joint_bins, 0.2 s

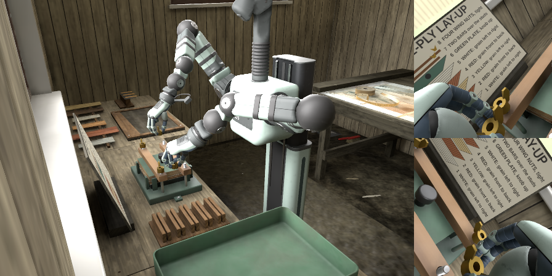R joints 156 27 45 134 45 1 -2, 431 -118 149, 1 0 -100, 99 17 1, 15, tips 12 24 104, 20 53 105, 5 51 105, -9 35 47. L joints 132 60 63 130 46 8 -32, 468 148 141, 7 -28 -96, -95 28 -15, 15, tips 13 -25 105, 21 -54 106, 5 -53 105, -8 -36 47. Torso joints 619. Base. Camera 757 994 611, -40 -83 -40, -90 44 -3

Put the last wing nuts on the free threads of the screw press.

128 128 132 130 123 126 120 2 127 126 129 129 129 129 128 129 129 128 129 127 130 130 134 136 118 107 111 2 128 128 128 128 128 128 128 128 128 128 128 128 127 128 128 128
